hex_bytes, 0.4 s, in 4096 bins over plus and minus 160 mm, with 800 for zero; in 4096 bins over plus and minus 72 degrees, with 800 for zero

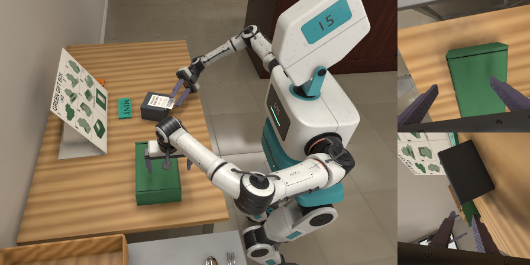R -72 937 1137, -40 14 -91, 53 84 -10, 40. L -68 892 707, -3 97 24, -99 0 -13, 124. Base. Camera 1018, 3 71 70, 100 -4 0

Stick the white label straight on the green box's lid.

8017F58FC807809802FFD800800800800800800077800800800
